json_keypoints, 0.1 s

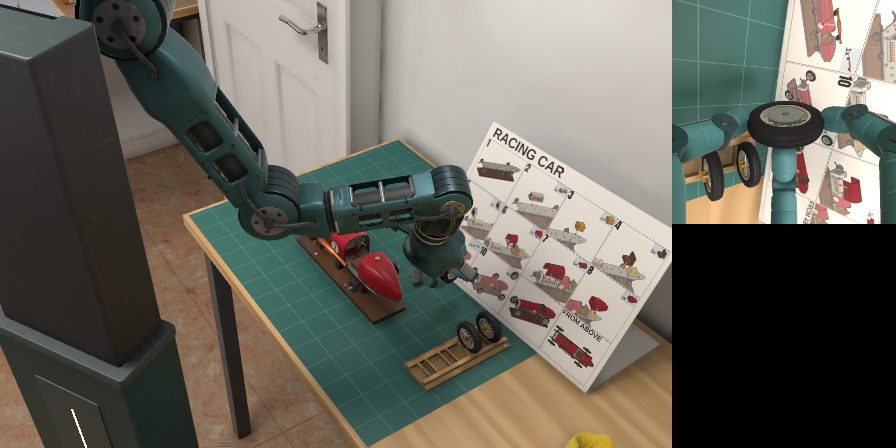R 377 -364 112, 52 -23 -82, 51 -69 52, 36, tips 0 -37 152, 35 20 152, -2 1 140. Base. Camera -577 -641 997, 69 37 -62, 47 -88 -2
{"arm": {"points": [313.7, -336.2, 210.0, 362.3, -344.6, 97.1, 391.0, -383.2, 126.3], "thumb": [0.0, -37.4, 151.9], "index": [34.6, 20.0, 152.4], "middle": [-1.8, 1.0, 140.1]}, "base": [0.0, 0.0, 0.000]}

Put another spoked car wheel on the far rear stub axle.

{"arm": {"points": [329.6, -338.9, 208.8, 381.7, -334.2, 98.8, 412.1, -352.1, 120.2], "thumb": [0.0, -6.4, 139.5], "index": [-4.4, -1.0, 133.4], "middle": [-1.6, 0.9, 140.3]}}
